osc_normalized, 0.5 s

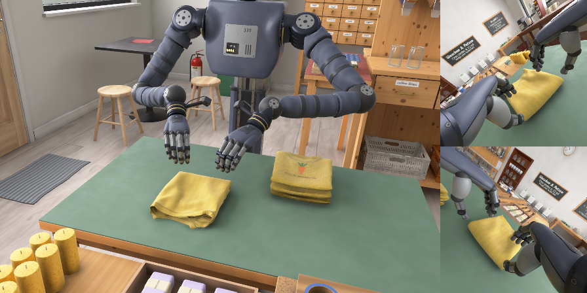R 549 -49 80, 29 21 -93, 87 35 35, 48, tips 15 15 124, 21 78 126, 4 78 125, -13 79 122, -28 81 109. L 552 84 82, 29 -21 -93, -87 35 -35, 48, tips 14 -15 125, 21 -79 125, 4 -79 125, -13 -79 122, -28 -81 110. Base. Camera 1461 321 583, -87 -25 -43, -29 96 3

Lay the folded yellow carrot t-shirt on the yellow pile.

[-0.122, 0.002, -0.006, 0.017, -0.039, -0.005, -0.04, 0.000, 0.000, 0.000, 0.000, 0.000, 0.000, 0.000, 0.006, 0.000, 0.000, 0.000, 0.000, 0.006, 0.007, 0.000, -0.116, 0.005, -0.008, -0.013, -0.044, 0.003, -0.02, 0.000, 0.000, 0.000, 0.000, 0.000, 0.000, 0.000, 0.000, 0.000, 0.000, 0.000, 0.000, 0.000, 0.000, 0.000, 0.000, 0.000, 0.000]
